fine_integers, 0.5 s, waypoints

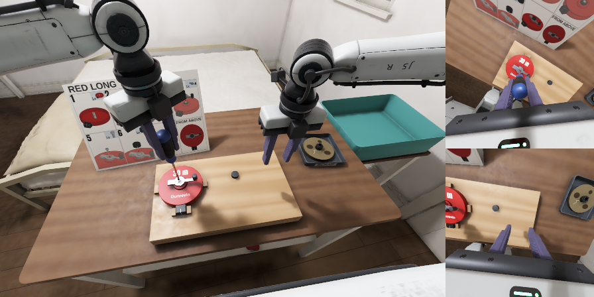R 425 -199 947, 0 0 -100, 1 -100 0, 48. L 440 81 1013, 0 -1 -100, 64 -77 0, 29. Base. Head -8 50. Camera 146 -11 1347, 64 -9 -77, -14 -99 0
42524,-19908,94724,31409,219,25,4797,44026,8116,101265,29478,10714,-15,2894,0,0,0,-1399,8724

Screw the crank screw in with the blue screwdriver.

42512,-19942,94628,31404,170,15,4797,44026,8116,100665,31217,-3114,-19,2104,1,-5,-5,-1365,8719
